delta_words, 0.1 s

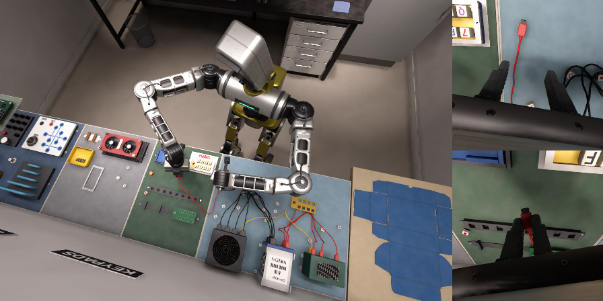R -285 1006 245, -14 96 -24, 99 15 3, 14. L -50 985 209, 3 98 18, 91 5 -42, 52. Base. Camera 1935, -5 94 34, 100 5 0

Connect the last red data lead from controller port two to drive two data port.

R right 0 close 13 L left 20 down 11 away 15 tipaway 1 cw 1 tipleft 1
